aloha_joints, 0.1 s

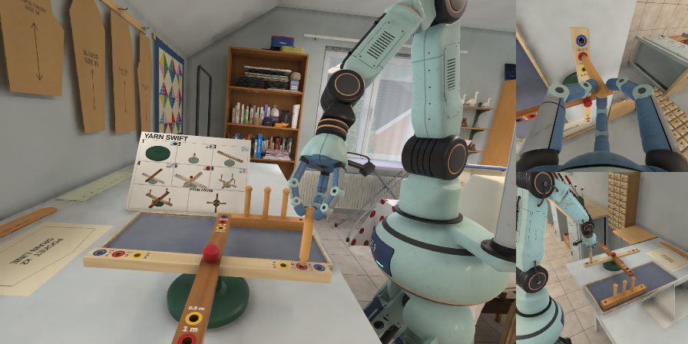R joints -31 5 128 35 23 -68, 345 285 1047, 19 43 -88, 34 82 47, 17, tips 0 -16 146, 14 8 146, -15 8 146. Torso joints 295. Base. Camera 422 728 1212, 6 -97 -22, -99 -8 8
[-0.533, 0.085, 2.234, 0.619, 0.394, -1.191, 0.12, 0.000, -0.016, 0.146, 0.014, 0.008, 0.146, -0.015, 0.008, 0.146, 0.295, 0.000, 0.000, 0.000]

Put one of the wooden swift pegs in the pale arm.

[-0.534, 0.093, 2.230, 0.601, 0.393, -1.176, 0.01, 0.000, -0.003, 0.139, -0.004, -0.002, 0.135, 0.003, 0.000, 0.136, 0.295, 0.000, 0.000, 0.000]
